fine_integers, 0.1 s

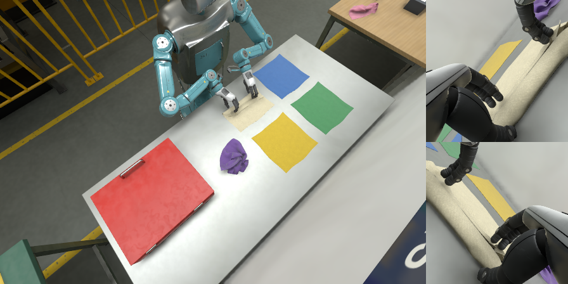R 459 -74 24, 33 0 -94, 92 23 32, 43, tips 14 19 124, 21 76 126, 4 76 125. L 458 78 24, 34 0 -94, -92 23 -33, 43, tips 15 -19 124, 21 -76 125, 4 -76 125. Base. Camera 924 -526 1039, -33 21 -92, 61 79 -4
45882,-7428,2410,17762,22396,2987,4260,1447,1858,12409,2141,7625,12553,398,7610,12545,45821,7771,2423,-17760,22372,-3119,4286,1489,-1854,12397,2134,-7645,12548,389,-7634,12519,0,0,0

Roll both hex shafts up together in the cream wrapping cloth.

45940,-7473,2100,17868,22530,2829,2358,1547,2958,12409,2141,6425,12554,398,6410,12545,45892,7718,2218,-17864,22504,-2954,2463,1489,-2954,12397,2134,-6445,12548,389,-6534,12519,-14,0,0
